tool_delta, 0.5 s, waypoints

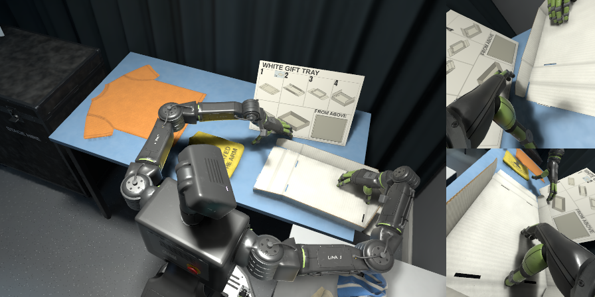R 513 1077 661, -2 100 3, -76 -4 65, 96, tips 15 -13 123, 21 106 124, 4 106 126, -12 107 122, -28 105 102. L 219 1055 895, -1 100 0, -97 0 -26, 96, tips 16 36 106, 21 -130 107, 4 -131 108, -13 -131 104, -31 -125 83. Base. Camera 1892, 1 78 63, 100 -1 0

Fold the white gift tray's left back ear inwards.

R501499508503501500499t501503501i500500500m499500500r500501500l500500500 L505512519501499500500t500500500i500499499m500500500r500500500l500500500 B500500500
